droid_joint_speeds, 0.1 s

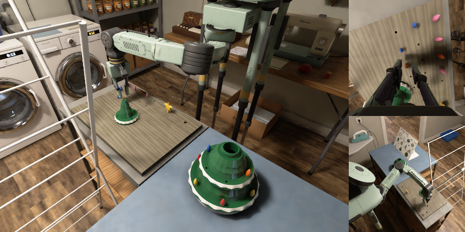R joints -23 106 86 110 -106 -88 23, 612 -251 73, 0 1 -100, -94 34 0, 24. Torso joints 604. Base. Camera 1077 446 591, -59 -49 -63, -64 77 1

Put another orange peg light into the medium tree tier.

[0.01, -0.01, 0.01, 0.00, 0.01, 0.00, 0.00, 0.80, -0.001, 0.000, 0.000, 0.00]
